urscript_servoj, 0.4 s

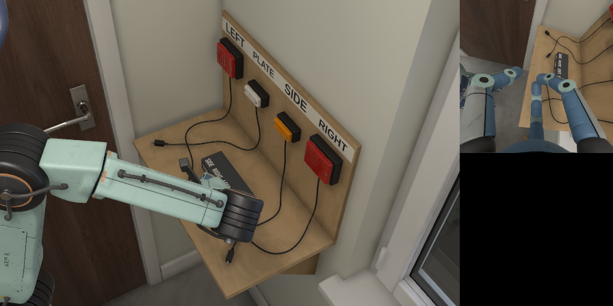R joints 26 -1 107 49 92 -25, 355 32 242, 1 77 -64, 98 -15 -16, 18, tips 0 -34 147, 7 5 147, -7 5 147. Torso joints 164. Base. Camera 108 -615 1109, 31 60 -73, 89 -46 0
servoj([0.4476, -0.0157, 1.8759, 0.8521, 1.5999, -0.4335])
rq_move(222)
set_thumb([0.000, -0.034, 0.147])
set_index([0.007, 0.005, 0.147])
set_middle([-0.007, 0.005, 0.147])
set_torso([0.164])
set_base([0.000, 0.000, 0.0000])

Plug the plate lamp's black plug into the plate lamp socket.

servoj([0.1782, 0.1138, 1.7572, 0.7711, 1.5815, -0.4399])
rq_move(223)
set_index([0.007, 0.004, 0.147])
set_middle([-0.007, 0.004, 0.147])
